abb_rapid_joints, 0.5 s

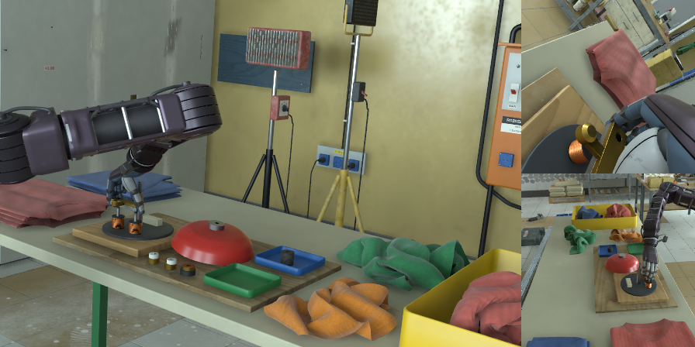R joints 107 36 -119 104 112 -30 -36, 497 -21 98, 21 2 -98, 7 100 3, 81, tips 13 -12 103, 18 82 106, 3 82 105, -11 78 102, -23 79 90. Torso joints 564. Base. Camera -644 -1062 505, 84 51 -20, 53 -84 7
MoveAbsJ [107.1,36.4,-118.6,103.8,111.8,-29.9,-36.1], vmax, fine, tool0;
g_MoveTo 80.6;
Set_thumb [12.5,-11.5,102.7];
Set_index [17.6,82.3,105.9];
Set_middle [3.1,82.3,105.3];
Set_ring [-10.5,78.0,102.0];
Set_little [-23.4,78.8,90.3];
Set_torso [564.0];
Set_base [0.0,0.0,0.0];

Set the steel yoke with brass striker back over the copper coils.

MoveAbsJ [105.7,36.0,-119.2,103.6,110.4,-28.6,-35.8], vmax, fine, tool0;
g_MoveTo 65.9;
Set_thumb [12.2,2.8,106.0];
Set_index [17.2,72.3,107.5];
Set_middle [3.3,77.4,105.9];
Set_ring [-10.5,78.6,102.0];
Set_little [-23.4,80.2,90.1];
Set_base [0.1,0.0,0.0];
